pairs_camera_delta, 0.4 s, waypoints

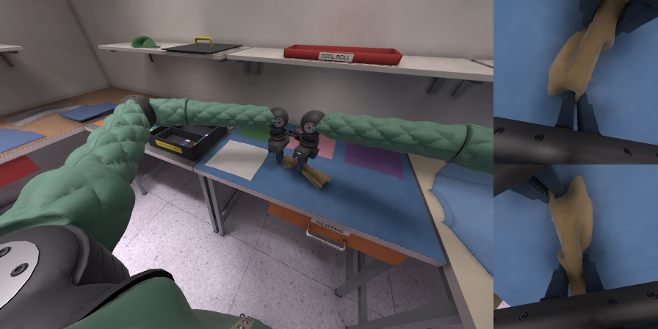R 235 13 712, 1 75 66, 71 -46 53, 21. L 157 -17 773, 18 79 59, -59 56 -58, 7. Base. Camera 1269, 0 -75 -66

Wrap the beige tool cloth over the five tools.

R: position x=+0 y=+0 z=+0 rotation rx=+0.1 ry=+0.0 rz=+0.0 grip=-9 | L: grip=+1
